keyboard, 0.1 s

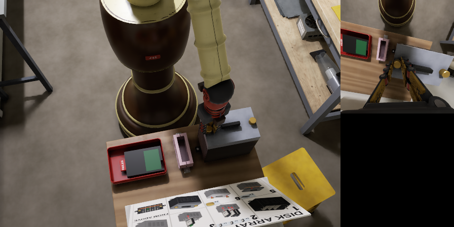R 119 1044 436, 0 100 1, 90 0 44, 23. Base. Camera 1260, -1 90 43, 100 2 0

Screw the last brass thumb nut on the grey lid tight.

> e1 x11
